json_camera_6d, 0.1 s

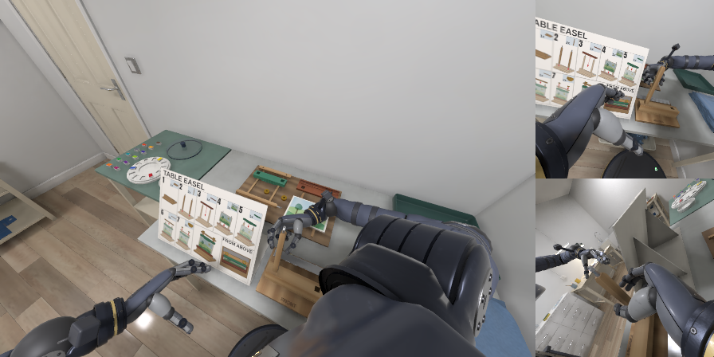R 38 205 537, -40 75 -53, -91 -26 32, 34, tips 15 23 124, 24 71 125, 6 72 126, -10 40 64, -22 40 59. L -163 272 416, 76 50 41, -7 69 -72, 96, tips 15 12 123, 21 -106 124, 4 -106 125, -13 -107 122, -28 -104 102. Base. Head -38 44. Camera 1462, 0 -72 -70
{"right": {"position": [0.038, 0.205, 0.537], "rotation": [-0.097, -0.611, -0.785, -0.911, -0.262, 0.317], "gripper": 0.034, "thumb": [0.015, 0.023, 0.124], "index": [0.024, 0.071, 0.125], "middle": [0.006, 0.072, 0.126], "ring": [-0.010, 0.040, 0.064], "little": [-0.022, 0.040, 0.059]}, "left": {"position": [-0.163, 0.272, 0.416], "rotation": [0.640, -0.521, -0.564, -0.070, 0.692, -0.719], "gripper": 0.096, "thumb": [0.015, 0.012, 0.123], "index": [0.021, -0.106, 0.124], "middle": [0.004, -0.106, 0.125], "ring": [-0.013, -0.107, 0.122], "little": [-0.028, -0.104, 0.102]}, "base": [0.000, 0.000, 0.000], "head": [-0.669, 0.769]}

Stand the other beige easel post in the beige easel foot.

{"right": {"position": [0.039, 0.204, 0.538], "rotation": [-0.097, -0.611, -0.785, -0.911, -0.262, 0.317], "gripper": 0.034, "thumb": [0.015, 0.022, 0.124], "index": [0.024, 0.070, 0.125], "middle": [0.006, 0.071, 0.126], "ring": [-0.010, 0.040, 0.066], "little": [-0.021, 0.040, 0.059]}, "left": {"position": [-0.163, 0.272, 0.416], "rotation": [0.640, -0.521, -0.564, -0.070, 0.692, -0.719], "gripper": 0.096, "thumb": [0.015, 0.012, 0.123], "index": [0.021, -0.106, 0.124], "middle": [0.004, -0.106, 0.125], "ring": [-0.013, -0.107, 0.122], "little": [-0.028, -0.104, 0.102]}, "base": [0.000, 0.000, 0.000], "head": [-0.669, 0.769]}
